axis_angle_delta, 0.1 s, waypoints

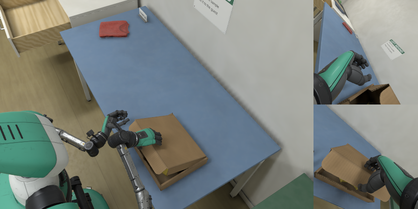R 497 -12 185, 15 0 -99, 99 3 15, 61, tips 15 9 124, 21 84 125, 4 85 126, -13 85 122, -27 87 109. L 480 186 149, 98 -19 9, -19 -98 1, 26, tips 15 -26 124, 21 -67 125, 4 -67 125, -12 -68 121, -28 -69 109. Base. Camera 245 -504 1194, 31 52 -80, 87 -50 1

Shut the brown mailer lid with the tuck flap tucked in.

right position: -0.3 0.0 -0.6; rotation: 0.26 -0.97 0.00 0.7; gripper: 6.0; thumb: 0.0 0.0 0.0; index: 0.0 0.0 0.0; middle: 0.0 -0.1 0.0; ring: 0.0 0.0 0.0; little: 0.0 0.0 0.0
left position: 0.0 0.0 0.0; rotation: -0.09 0.59 -0.81 0.5; gripper: 2.6; thumb: 0.0 0.0 0.0; index: 0.0 0.0 0.0; middle: 0.0 0.0 0.0; ring: 0.0 0.0 0.0; little: 0.0 -0.1 0.0
base: 0.0 -0.1 0.0
